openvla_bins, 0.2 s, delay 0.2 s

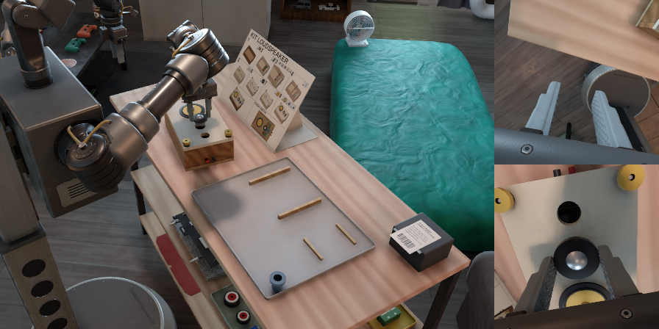R -154 -161 1664, -1 77 64, -91 26 -33, 48. L -444 -372 1758, -1 77 64, 56 53 -64, 36. Base. Camera 1892, 1 -77 -64

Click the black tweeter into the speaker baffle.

128 128 128 127 128 128 88 128 128 128 128 128 128 84 128 128 128
